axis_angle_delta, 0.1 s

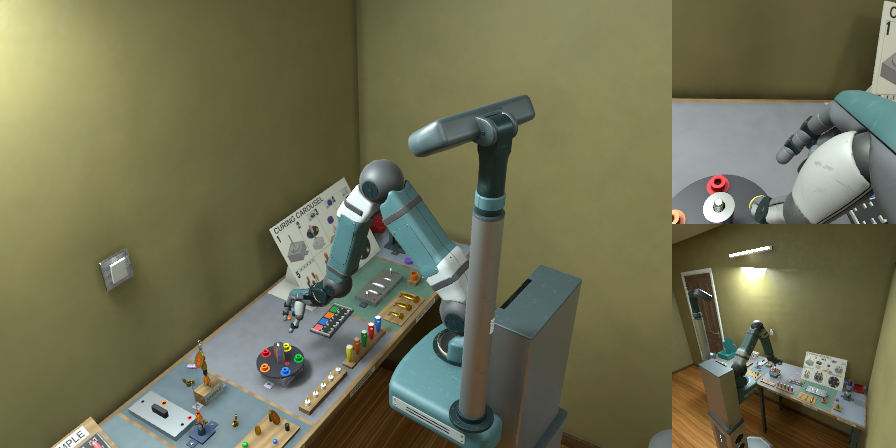R 570 64 156, 22 41 -88, 88 -48 0, 23, tips 15 20 124, 15 73 125, 6 43 74. Base. Camera -490 1045 1317, 57 -65 -51, -77 -64 -4

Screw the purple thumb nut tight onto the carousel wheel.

position: 0.2 -5.5 0.3; rotation: -0.79 0.47 -0.40 5.0; gripper: 2.3; thumb: 0.0 0.0 0.0; index: 0.0 0.0 0.0; middle: 0.0 0.0 0.0
base: 0.0 0.0 0.0
